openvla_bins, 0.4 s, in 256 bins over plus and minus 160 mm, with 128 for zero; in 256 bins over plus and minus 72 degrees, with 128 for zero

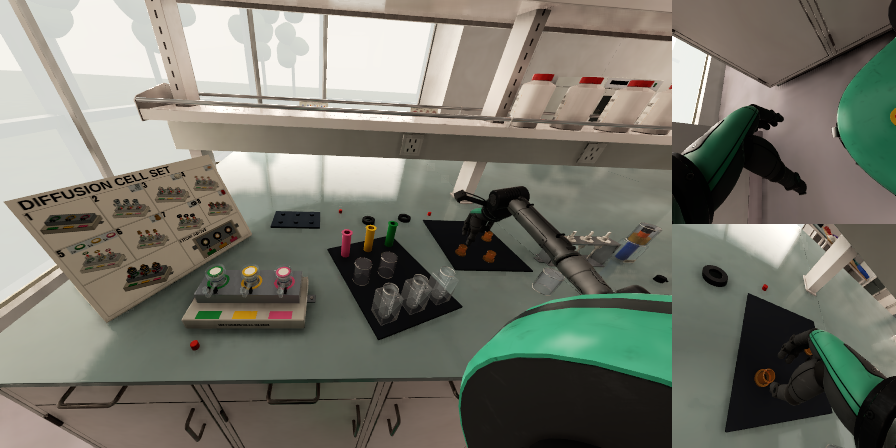R 443 44 749, -5 84 54, 38 -49 79, 40, tips 15 20 125, 23 74 125, 6 74 125, -10 40 66, -22 39 60. L -359 862 339, -12 92 36, 47 37 -80, 96, tips 15 12 123, 21 -106 124, 4 -106 125, -13 -107 122, -28 -104 102. Base. Head -32 28. Camera 1344, 5 -84 -54

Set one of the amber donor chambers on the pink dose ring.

126 149 139 128 128 128 106 128 128 128 128 128 128 128 128 128 128 128 128 128 128 128 128 128 128 128 128 128 255 128 128 128 128 128 128 128 128 128 128 128 128 128 128 128 128 128 128 128 128
